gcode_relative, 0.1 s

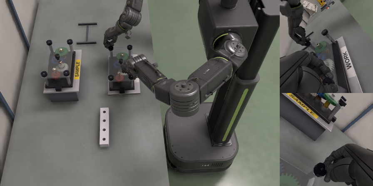R 531 -95 95, 0 1 -100, 99 -13 0, 0, tips 17 59 92, 17 60 105, 4 35 98, -9 36 47, -18 35 43. L 439 96 95, -1 0 -100, -35 94 0, 13, tips 16 -25 104, 19 -48 104, 4 -53 105, -9 -36 47, -18 -36 43. Base. Camera 457 999 1173, -3 -60 -80, -100 5 0

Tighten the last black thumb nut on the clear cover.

T1 G91 G1 X0.0 Y0.0 Z0.0 A0.0 B0.0 C-0.5 S0.0
T1 M100 (thumb) -1.0 -21.0 8.0
T1 M100 (index) 1.0 12.0 4.0
T1 M100 (middle) 1.0 11.0 4.0
T1 M100 (ring) 0.0 -1.0 2.0
T1 M100 (little) -0.4 -0.4 2.7
T2 G91 G1 X-0.8 Y0.0 Z0.0 A0.0 B0.0 C-0.5 S8.0
T2 M100 (thumb) 2.1 9.1 2.0
T2 M100 (index) 0.2 -3.1 1.0
T2 M100 (middle) -0.1 -6.0 2.0
